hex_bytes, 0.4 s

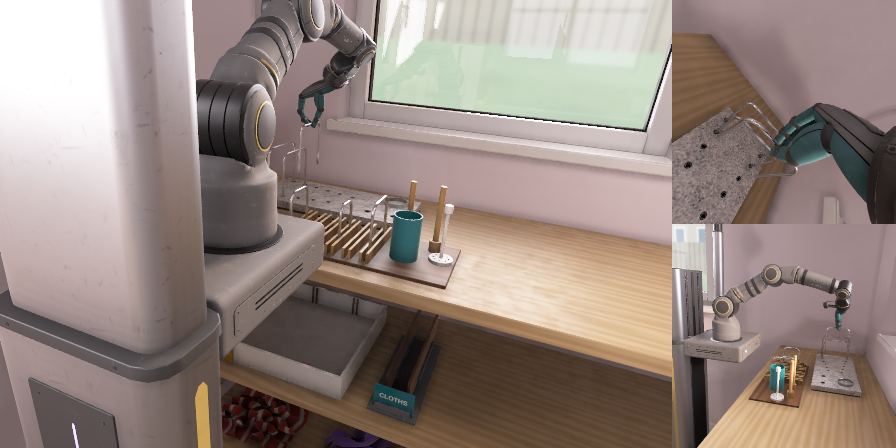R -51 180 1142, 0 99 10, -93 -4 36, 2, tips 13 32 104, 17 47 103, 4 47 102. Base. Camera 388, 2 37 93, 100 -6 0

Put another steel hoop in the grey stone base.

83D7F5A1880B7EE7EDFFF800800800800800800800800800800800800
